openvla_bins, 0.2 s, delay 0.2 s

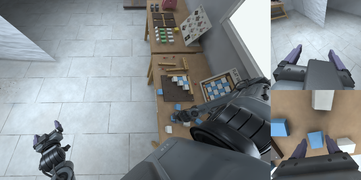R 366 267 850, 0 36 93, -2 93 -36, 63. L -508 230 522, -72 -35 60, 66 -62 43, 94. Base. Head -36 69. Camera 926, 0 -36 -93

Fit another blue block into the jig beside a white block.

128 128 129 128 128 128 51 128 128 128 128 128 128 255 128 128 128 128 128
